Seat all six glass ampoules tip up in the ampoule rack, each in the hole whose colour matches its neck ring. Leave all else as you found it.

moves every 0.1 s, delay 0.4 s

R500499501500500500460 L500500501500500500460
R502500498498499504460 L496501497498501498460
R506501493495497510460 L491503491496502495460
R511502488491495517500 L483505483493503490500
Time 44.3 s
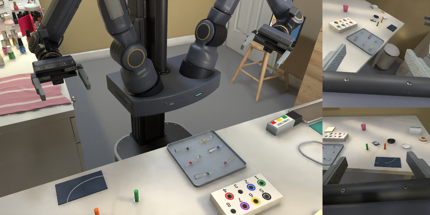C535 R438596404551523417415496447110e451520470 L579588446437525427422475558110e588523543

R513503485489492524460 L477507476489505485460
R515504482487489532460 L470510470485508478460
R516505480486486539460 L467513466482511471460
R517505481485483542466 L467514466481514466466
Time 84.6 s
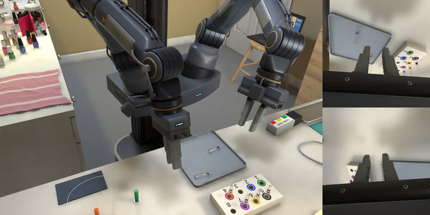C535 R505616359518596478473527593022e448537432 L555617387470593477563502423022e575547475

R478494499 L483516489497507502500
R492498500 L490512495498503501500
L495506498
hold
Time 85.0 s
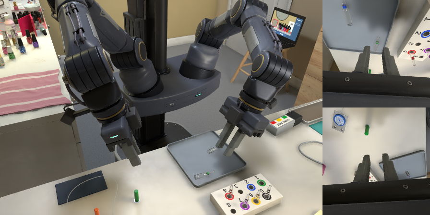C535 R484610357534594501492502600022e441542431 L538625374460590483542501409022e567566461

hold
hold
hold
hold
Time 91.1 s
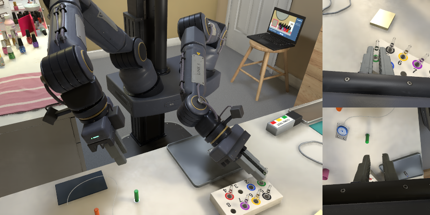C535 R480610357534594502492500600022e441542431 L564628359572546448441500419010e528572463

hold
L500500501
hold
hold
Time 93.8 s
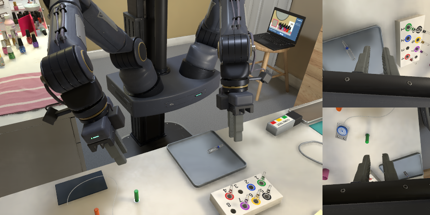C535 R480610357534594502492500600022e441542431 L551620386504595468520467408022e558540479

L494515504503496506500
L497509502501499502500
hold
hold
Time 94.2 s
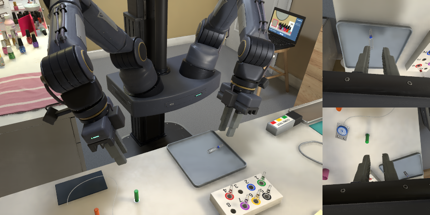C535 R480610357534594502492500600022e441542431 L546625396472594480551497414022e571541480

hold
L499505499
L497512498500499500500
L495517497
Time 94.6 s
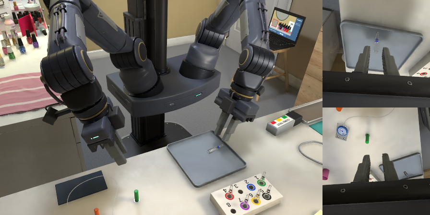C535 R480610357534594502492500600022e441542431 L545629396470593481553500415022e571542479

L494518497500499500500e493508490
L495514498
L497509499500500500495
L499504500
hold
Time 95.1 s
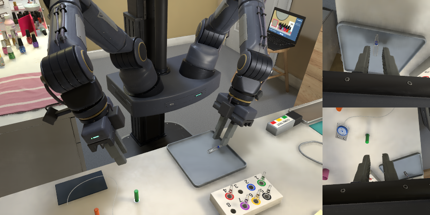C535 R480610357534594502492500600022e441542431 L543634395470593481554500416022e570545476

L500501501
hold
L500500502500500500495
hold
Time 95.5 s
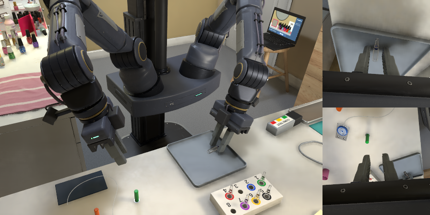C535 R480610357534594502492500600022e441542431 L542638394470593481554500416022e569546474

L500499501499500500497
hold
L500499501500500500497
hold
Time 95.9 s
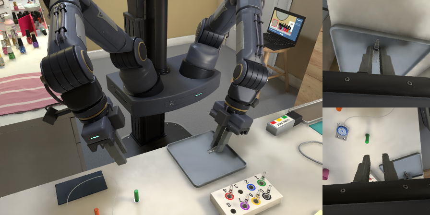C535 R480610357534594502492500600022e441542431 L542638394470593481554500416012e569546474

hold
L501489499499500499500
L503479496498502496500
L507473489495510485500
L511474482492517473500
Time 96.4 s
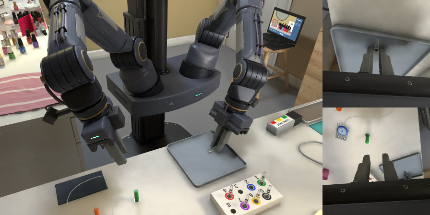C535 R480610357534594502492500600022e441542431 L542638394470593481554500416010e569546474

L511478479491522465500
L513482478491524463500
L513486477492526463500
L513487477493526463500
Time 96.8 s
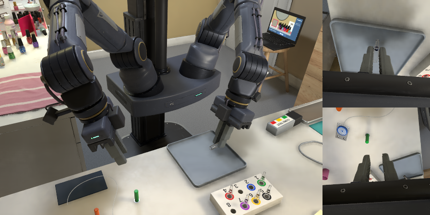C535 R480610357534594502492500600022e441542431 L544632392477595479549493413010e566544476

L512489476493527463500
L511489474493528462500
L510491474494527463500
L509493474494526464500
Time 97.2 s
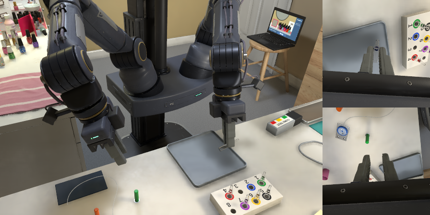C535 R480610357534594502492500600022e441542431 L549624381520592467502466406010e547545475

L509495472493525464500
L508498471492524464500e458529496
L506504473493520470500e459536494
L505510477494515477500e467539493
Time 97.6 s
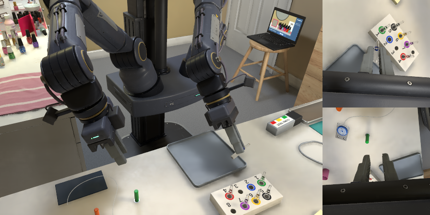C535 R480610357534594502492500600022e441542431 L553620370547570446450471418010e534549474

L504512485496509487500e480532492
L502513494
L501508499
hold
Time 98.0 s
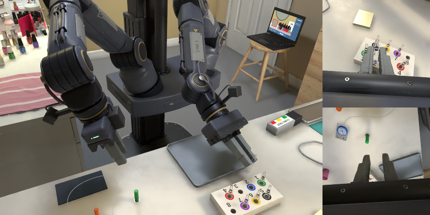C535 R480610357534594502492500600022e441542431 L556620359553541426420495441010e520562472

hold
hold
L501500501
L501502501
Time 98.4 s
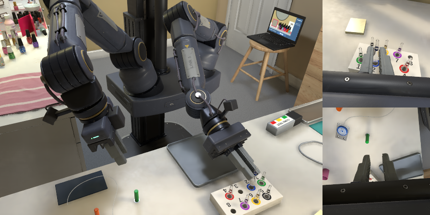C535 R480610357534594502492500600022e441542431 L557624355551536422416500445010e517567471

L501503501
L501503501
L501503501
L501504501
L500505501
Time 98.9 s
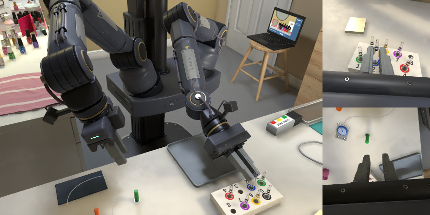C535 R480610357534594502492500600022e441542431 L557625355551536422416500445010e517568470

L500507502
L501507501
L500504501
L501504501
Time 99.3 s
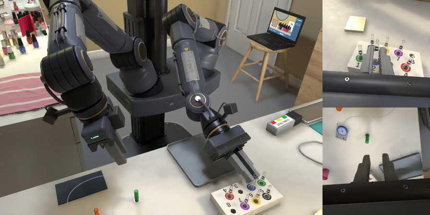C535 R480609357534594502492500600022e441542431 L557627355551536422416500445010e516569470

L501504501
L501503502
hold
hold
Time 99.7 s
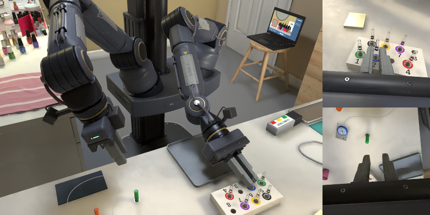C535 R480610357534594502492500600022e441542431 L557630355551536422416500445010e516571469

hold
L500499501500500500508
hold
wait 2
L500499501
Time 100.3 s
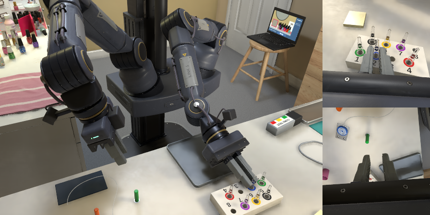C535 R480610357534594502492500600022e441542431 L557631355551536422416500445010e515572469

hold
hold
hold
hold
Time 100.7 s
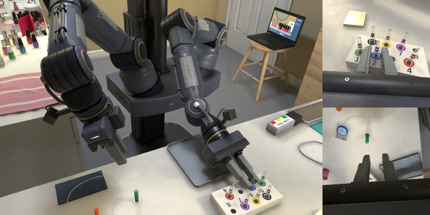C535 R480610357534594502492500600022e441542431 L557631355551536422416500445018e515572469

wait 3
L496494507
L492488514501500501500
L489481519507499505500
L489478521514498510504
L491475520521498515500
L492476519524498517500
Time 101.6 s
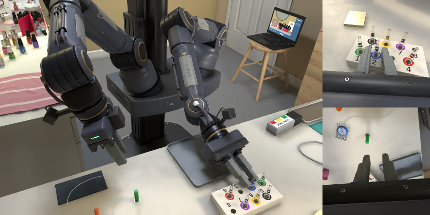C535 R480610357534594502492500600022e441542431 L556629357551536422416500445018e515571470

L494471517525498518500
L493470517523499516500
L495468516518499513500
L497473513512499508500
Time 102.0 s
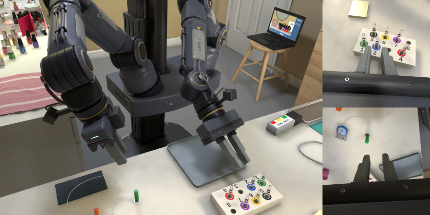C535 R480610357534594502492500600022e441542431 L551620365544563436418499443022e535550473

L499478509506499504500
L500486506502500502500
L500492504
hold
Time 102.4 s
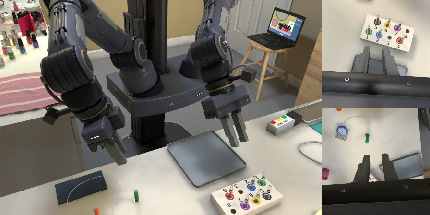C535 R480610357534594502492500600022e441542431 L549608371533583455419500441022e548547473

hold
L501499501
hold
hold
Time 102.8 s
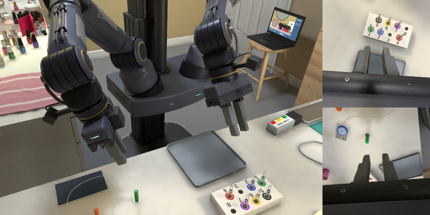C535 R480610357534594502492500600022e441542431 L549604372531585457419500441022e549546474

hold
L501499501
hold
hold
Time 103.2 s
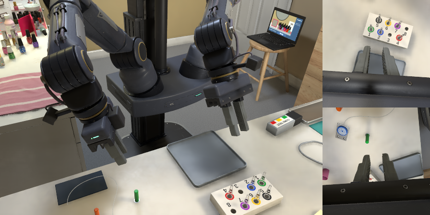C535 R480610357534594502492500600022e441542431 L549604372531585457419500441022e549546474

hold
hold
hold
hold
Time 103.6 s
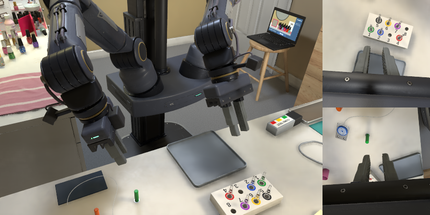C535 R480610357534594502492500600022e441542431 L549604372531585457419500441022e549546474

done
